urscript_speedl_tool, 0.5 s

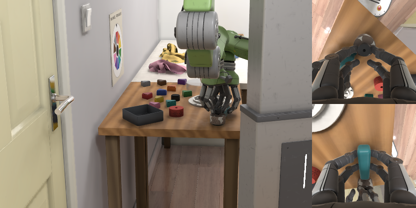R 251 570 1888, -7 98 -19, 94 0 -34, 20, tips 18 -18 146, 18 19 146, -18 19 146, -18 -17 145. L 203 537 1794, 1 100 0, -88 1 -47, 25, tips 19 21 146, 18 -20 147, -18 -18 146, -18 16 146. Base. Camera 591, 0 28 96, 100 2 0

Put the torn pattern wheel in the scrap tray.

speedl(in_tool([0.000, 0.000, 0.000, 0.00, 0.00, 0.00]), a=5) # right
rq_move(244) # right
set_thumb([0.000, 0.000, 0.000]) # right
set_index([0.000, 0.000, 0.000]) # right
set_middle([0.000, 0.000, 0.000]) # right
set_ring([0.000, 0.000, 0.000]) # right
speedl(in_tool([0.017, 0.030, 0.000, 0.00, -0.01, -2.08]), a=5) # left
rq_move(236) # left
set_thumb([0.000, 0.000, 0.000]) # left
set_index([0.000, 0.000, 0.000]) # left
set_middle([0.000, -0.002, 0.001]) # left
set_ring([0.000, 0.000, 0.000]) # left
set_base([0.000, 0.000, 0.000])
